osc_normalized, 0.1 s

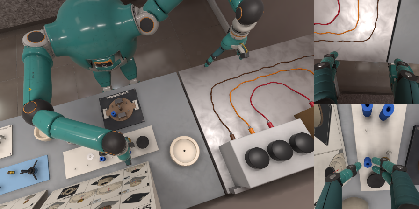R 604 -8 46, 0 0 -100, -100 0 0, 23, tips 0 -21 145, 12 20 146, -12 20 147. L 387 483 207, 0 0 -100, 0 -100 0, 126, tips 0 75 145, 12 -74 147, -12 -74 147. Base. Camera 734 107 840, -35 8 -93, 29 96 -3

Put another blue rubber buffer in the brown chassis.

[0.000, 0.001, -0.020, 0.000, 0.000, 0.000, 0.63, 0.000, 0.000, 0.000, 0.000, 0.000, 0.000, 0.000, 0.000, 0.000, 0.000, 0.000, 0.000, 0.000, 0.000, 0.000, -1.00, 0.000, 0.000, 0.000, 0.000, 0.000, 0.000, 0.000, 0.000, 0.000, 0.000, 0.000, 0.000]
